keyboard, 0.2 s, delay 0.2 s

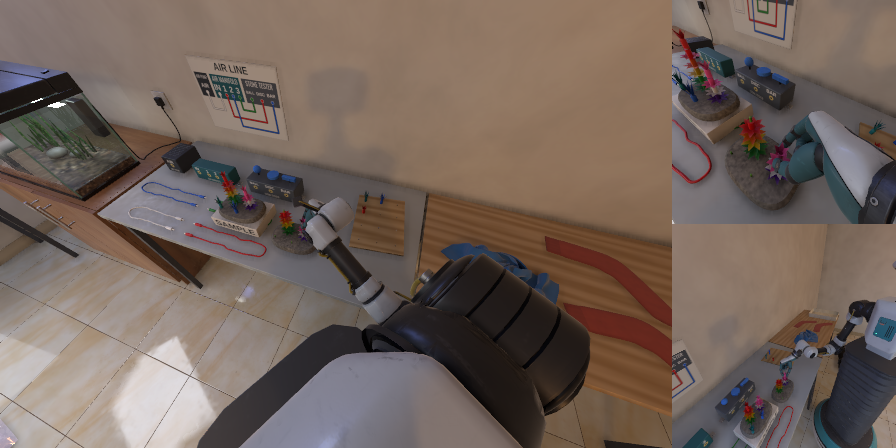R -108 596 487, -51 86 0, 0 0 100, 4, tips 15 33 124, 16 60 125, 7 44 67, -10 41 60, -22 41 55. Base. Head -40 51. Camera 705, 0 78 63, 100 0 0

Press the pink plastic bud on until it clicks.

> d1 r1 z5 middle 0 -1 4 ring 0 -1 2 little 1 -2 2
